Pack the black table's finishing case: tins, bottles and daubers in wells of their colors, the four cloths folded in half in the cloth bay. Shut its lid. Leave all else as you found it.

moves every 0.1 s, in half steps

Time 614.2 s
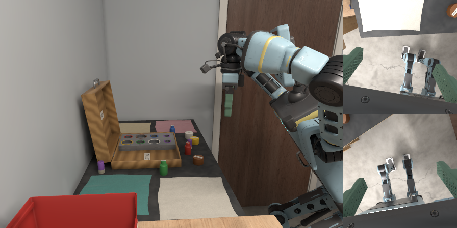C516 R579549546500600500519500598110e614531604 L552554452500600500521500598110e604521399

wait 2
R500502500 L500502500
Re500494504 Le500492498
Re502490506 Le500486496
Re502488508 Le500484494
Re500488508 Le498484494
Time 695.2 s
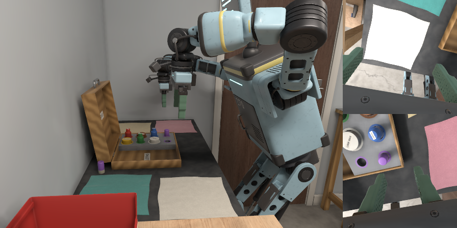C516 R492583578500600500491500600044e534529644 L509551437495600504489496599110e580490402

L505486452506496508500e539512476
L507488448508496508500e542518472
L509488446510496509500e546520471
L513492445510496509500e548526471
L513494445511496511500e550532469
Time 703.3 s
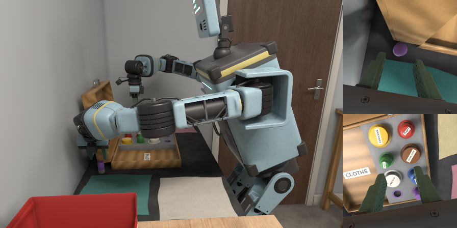C516 R456583555500600500491500600044e498529621 L428611476496588547600500508044e493548408

L500504502
hold
hold
L500506502
L500514506
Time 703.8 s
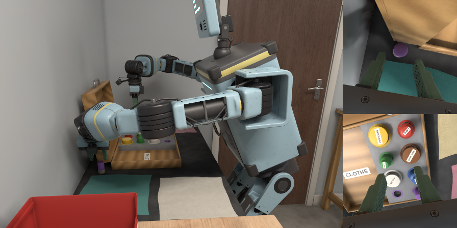C516 R456583555500600500491500600044e498529621 L428613476496588547600500508044e493549409

L499522512
L499526514
L499532516e495510518
L499532518
L499528516
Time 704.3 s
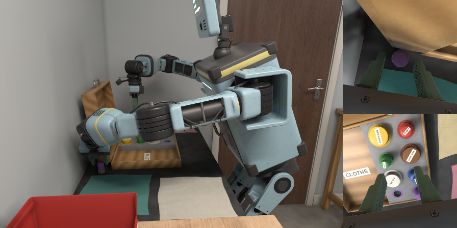C516 R456583555500600500491500600044e498529621 L428620481496588547600500508044e492552413

L499526512
L500520508
L500512506
hold
L500502502
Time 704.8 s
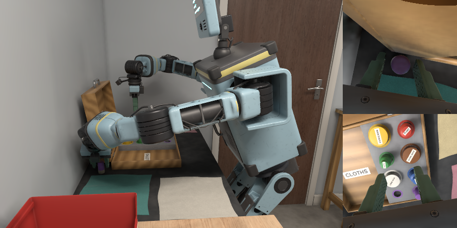C516 R456583555500600500491500600044e498529621 L428624482496588547600500508044e492555415

L500500500500498500496
L500500500
L500500500500500500496
L500500500500500500496
L500500500500500500496
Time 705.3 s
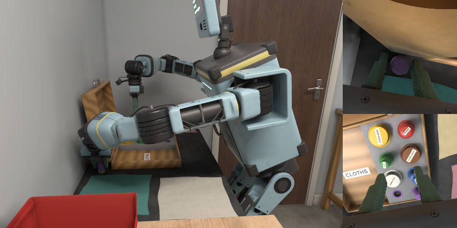C516 R456583555500600500491500600044e498529621 L428624482496588547600500509036e492555415

L500500500500500500496
L500500500500500500496
L500500500500500500496
L500500500500500500496
L500500500500500500496
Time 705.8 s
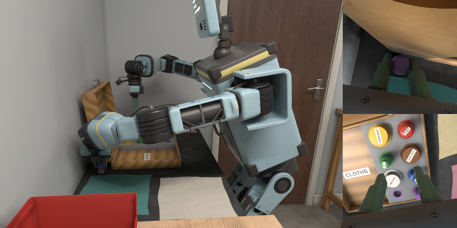C516 R456583555500600500491500600044e498529621 L428624482496588547600500509026e492555415

L500500500500500500496
hold
L500500500500500500496
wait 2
L500484496
L503464490
L507446486
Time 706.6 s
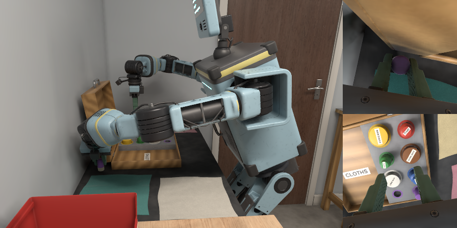C516 R456583555500600500491500600044e498529621 L428620481496588547600500509025e492553413

L515438487500502500500
L537442490e513456457
L562452498e519456447
L580470507e523466449
L587486513e523476457
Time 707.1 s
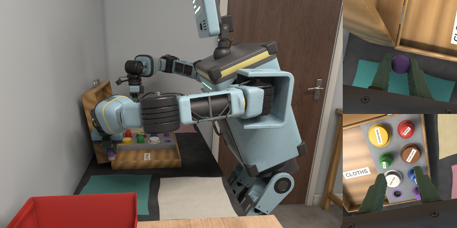C516 R456582555500600500491500600044e498529621 L443606481495588546600501508025e496543401

L589496521e518482467
L586498529e513484477
L580496541e504484492
L573496552e493482512
L564502564e484486527
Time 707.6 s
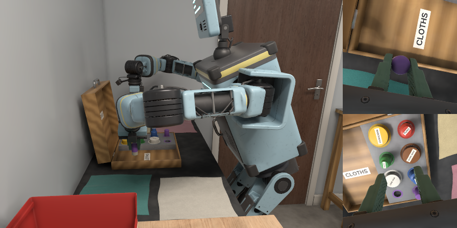C516 R456583555500600500491500600044e497530621 L465606491495589546600501508025e498538398

L556500573502500498500e477488543
L550500577
L546502577
L543500579
L545502579
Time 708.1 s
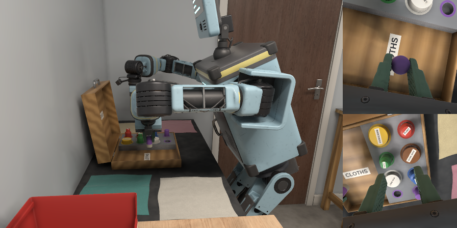C516 R456583555500600500491500600044e497529621 L478606513496588547600500509025e492536412

L545502579e480494575
L545500579500502500500e481492577
L543500579e485498579
L543502579e489504580
L543498579
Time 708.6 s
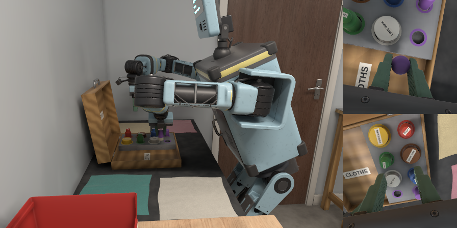C516 R456583555500600500491500600044e497529621 L488607532496588547600500508025e487535433

L546504577
L536512564
L527520548
L516524527
L505524510
